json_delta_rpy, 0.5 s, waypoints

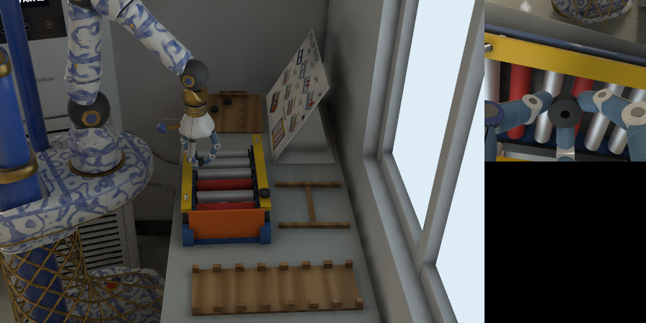R 267 -231 154, 1 1 -100, 70 71 1, 26, tips 0 -22 146, 18 10 147, -18 11 146. Base. Camera -302 -1437 1071, 41 71 -57, 87 -50 0

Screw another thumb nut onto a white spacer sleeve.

{"arm": {"position": {"x": -68.6, "y": -67.4, "z": 5.7}, "rotation": {"roll": -0.3, "pitch": 0.2, "yaw": 10.8}, "grip": 0.08, "thumb": {"thumb_x": 0.0, "thumb_y": 5.4, "thumb_z": -1.9}, "index": {"index_x": -7.7, "index_y": -3.1, "index_z": -3.9}, "middle": {"middle_x": 7.5, "middle_y": -3.3, "middle_z": -3.0}}, "base": {"forward": -0.1, "left": -0.1, "turn_left": 0.0}}
